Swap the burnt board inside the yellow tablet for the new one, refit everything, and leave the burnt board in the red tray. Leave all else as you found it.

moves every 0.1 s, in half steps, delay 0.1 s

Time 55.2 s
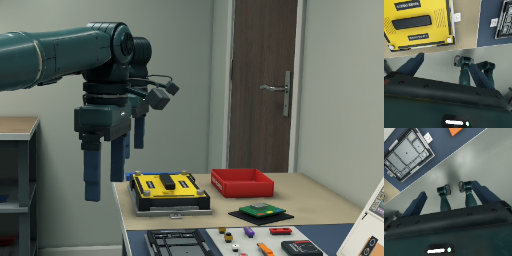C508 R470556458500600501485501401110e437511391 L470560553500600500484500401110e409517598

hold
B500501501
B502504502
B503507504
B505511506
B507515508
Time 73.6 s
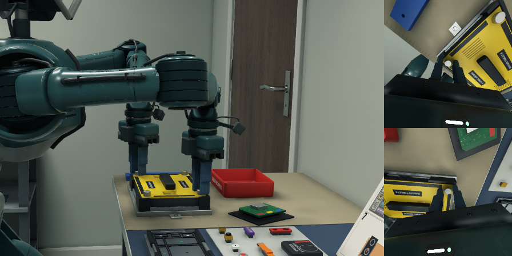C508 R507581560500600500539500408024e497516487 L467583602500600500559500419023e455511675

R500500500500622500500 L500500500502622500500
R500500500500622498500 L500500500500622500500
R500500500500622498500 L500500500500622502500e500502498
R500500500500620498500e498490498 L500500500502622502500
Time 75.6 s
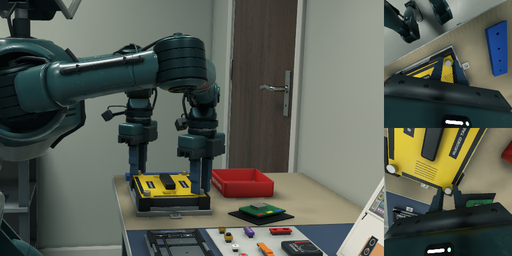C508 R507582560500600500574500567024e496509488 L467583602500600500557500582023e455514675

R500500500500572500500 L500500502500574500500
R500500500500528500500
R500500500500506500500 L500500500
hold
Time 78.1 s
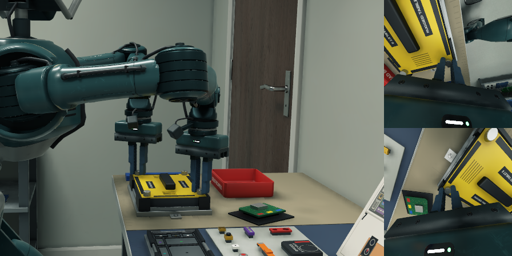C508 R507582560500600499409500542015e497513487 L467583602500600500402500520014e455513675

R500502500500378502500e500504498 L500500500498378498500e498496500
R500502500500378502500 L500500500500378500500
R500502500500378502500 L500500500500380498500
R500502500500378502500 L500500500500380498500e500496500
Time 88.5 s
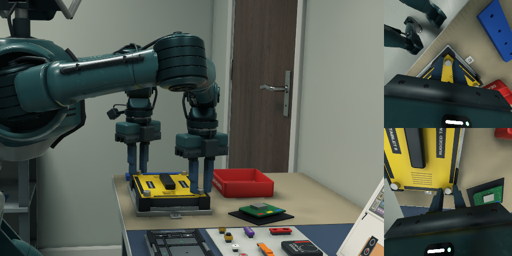C508 R507582560500600500592500540024e496508488 L467583602500600500580500560022e455514675

R500500500500528500500
hold
R500500500500500500500 L500500500500500500500
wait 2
R500500500500456500500 L500500500500454500500
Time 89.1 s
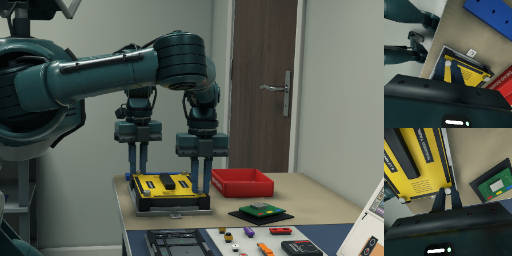C508 R507582560500600500598500519015e496508488 L467583602500600500591500541014e455514675

R500500500500410500500 L500500500498408500500e498496500
R500500500500390502500 L500500500498386498500
R500500500500388502500e500502498 L500500500500386498500
R500500500500388502500 L500500500500386498500
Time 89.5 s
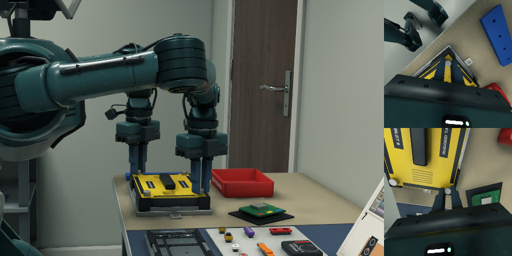C508 R507582560500600500577500564015e496509488 L467583602500600500559500581014e455513675

R500500500500388500500 L500500500500386498500e500496502
R500500500500388500500 L500500500500386498500
R500500500500388502500 L500500500500386498500
R500500500500388502500 L500500500498386498500e498496502
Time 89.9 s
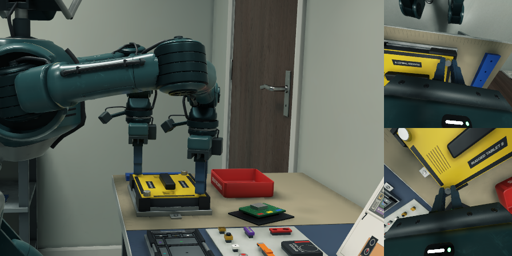C508 R507582560500600500507500600015e496511488 L467583602500600500481500598014e455513675

R500500500500386500500 L500500500498384498500
R500500500500386500500 L500500500500384500500
R500500498500388502500 L500500500500386500500e500494500
R500500498500388502500 L500500500500386498500
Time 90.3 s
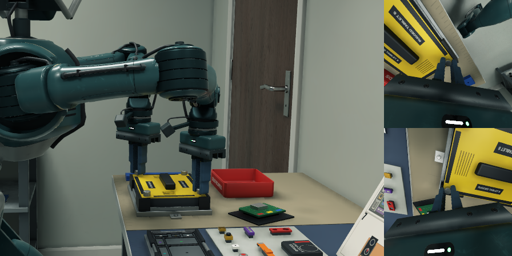C508 R507582560500600500432500573015e497513487 L467583602500600500415500552014e455513675

R500500498500388502500e500502498 L500500500500386498500
R500500498500388500500 L500500500498386498500
R500500498500388500500 L500500500498386498500
R500500498500388502500 L500500500500384498500e500496500
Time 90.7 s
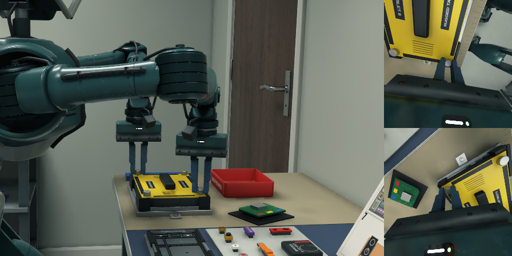C508 R507582560500600500400500502015e497514487 L467583602500600500404500473014e455512675

R500500498500388502500 L500500500500384498500
R500500498500388502500 L500500500500386498500
R500500500500388500500e500500500 L500500500500386498500e500494498
R502500500500388500500 L500500500498386500500
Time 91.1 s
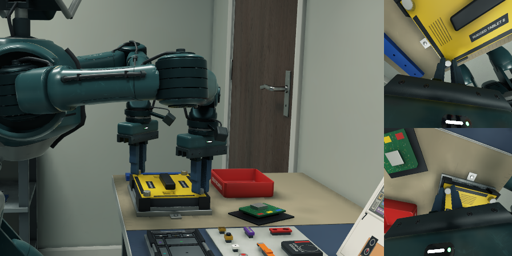C508 R507581560500600500430500429015e497516487 L467583602500600500454500411014e455512675

R500500500500388500500 L500500500498386500500
R500500500500388500500 L500500500500386498500e502496496
R500500500500394500510 L500500500500392498500
R500500500500432500508 L500498500500430500500
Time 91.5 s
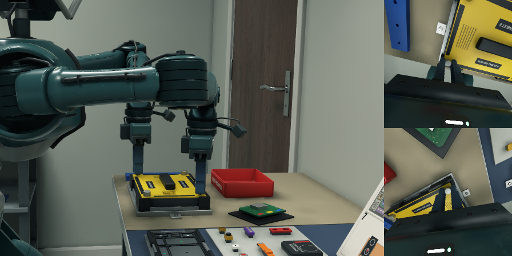C508 R507581560500600500503500400015e497516486 L467583602500600500534500406014e455511675

R500500500500474500500 L500496500
L500494500500496500500
R500500500 L500494500
hold
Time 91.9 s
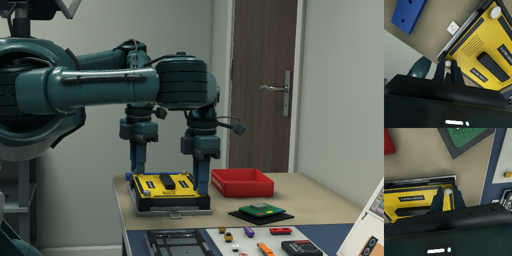C508 R507581560500600500533500405023e497517486 L467582602500600500561500421014e455510675

hold
hold
R500482498 L500480500
R500464494500504500500 L500462506500498500500
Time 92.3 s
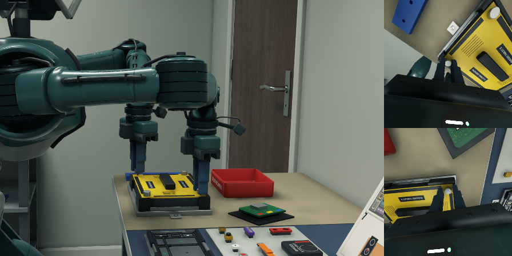C508 R507581560500600500532500405023e497517486 L467581602500600500561500421014e455510675

R500454470500512500500 L494456530500490500500
R500460444500520500500 L490464555500482500500
R502476418500528500500 L486478581500478500500e413496566
R501490402500532500500 L483492597500476500500
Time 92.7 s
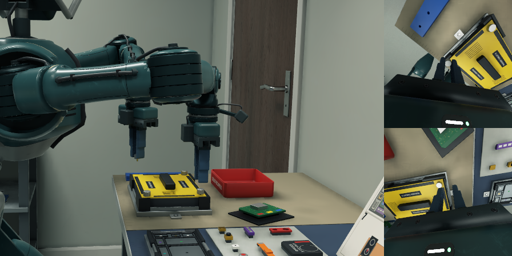C508 R507573552501600500523500403023e494514480 L466573610500600500568500427014e448507680

R500498394498532502500e448502410 L481504601500474502500
R500498394498530502500e442498416 L483514595500474502500
R502498396500532500500 L487534573502478500500
R501498400500530500500 L493550548502482500500
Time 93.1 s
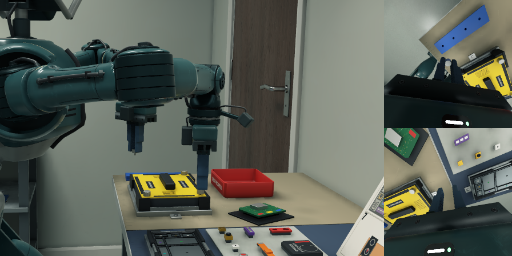C508 R508572530500600500500500400023e484514462 L463575630500600499580500440014e425512693

R501500410498526500500 L496550522502490500500
R502500424498522500500 L499538508500496500500
R500500444498518500500 L500520500
R501498460500512500500 L500508498
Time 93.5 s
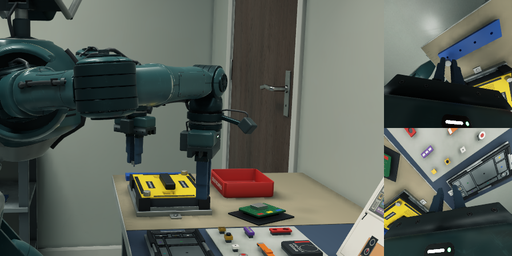C508 R508572512500600500481500402023e471517448 L462584634500600500584500445014e419517696

R501500480500506500500
R501500492 L500500500
hold
hold
L498510500
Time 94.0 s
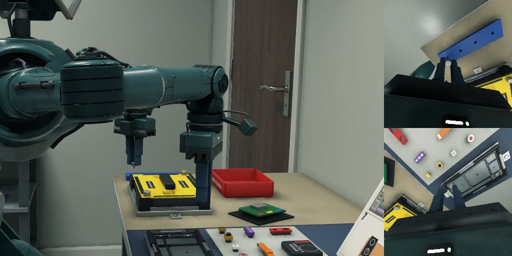C508 R508572508500600500477500403023e467518445 L462584634500600500584500445014e420518696

L496522498502498500500
L496522498
L500514500
L502510500
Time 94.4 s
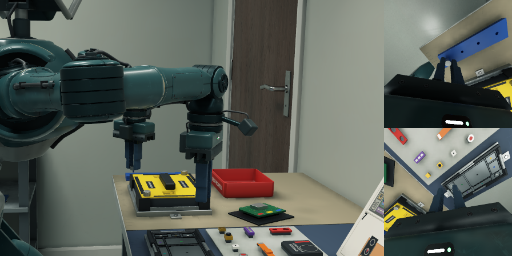C508 R508572508500600500477500403023e467518445 L462587634500600501584500446014e421519696

L500512500
L500512500
L500510500
hold
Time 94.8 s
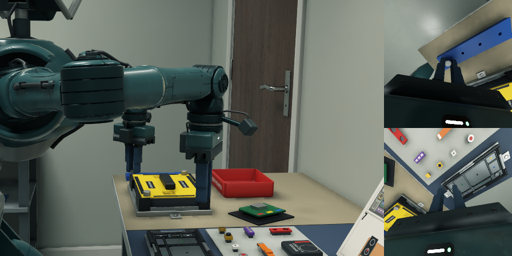C508 R508572508500600500477500403023e467518445 L462590634500600500584500446014e421520696

L500502500
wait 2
L500502500500500500510
L500502500500500500509
hold
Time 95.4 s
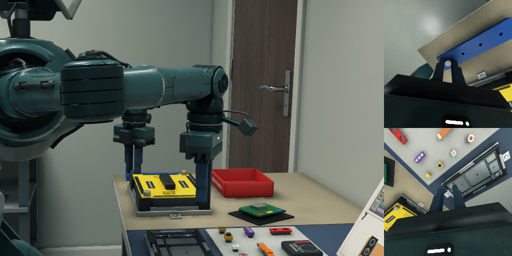C508 R508572508500600500477500403023e467518445 L462590634500600500584500446022e421520696

hold
L500490500
L500470500500502500500
L502448496500508500500e496476500
L507430488500518500500e506466494
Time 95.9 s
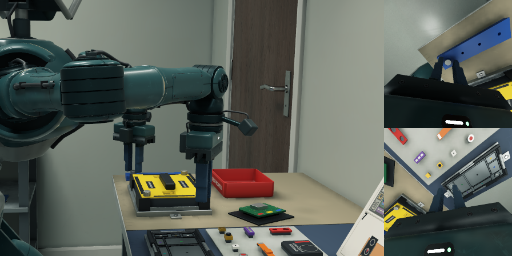C508 R508572508500600500477500403023e467518445 L462588634500600500584500446023e421519696

L518430467500524500500
L534444442500528500500
L548466423500530500500
L555484412500532500500
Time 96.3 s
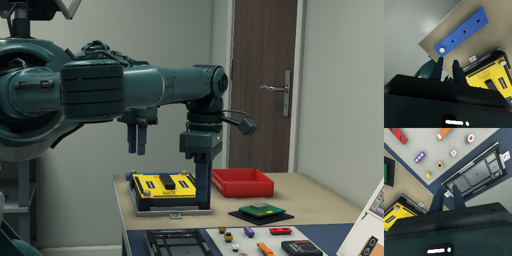C508 R508572508500600500477500403023e467518445 L465574627500600501574500433023e428512692

L555496408500532500500e605476429
L555500406500532500500e598482423
L557502408498530500500e586490420
L557500408498530500500
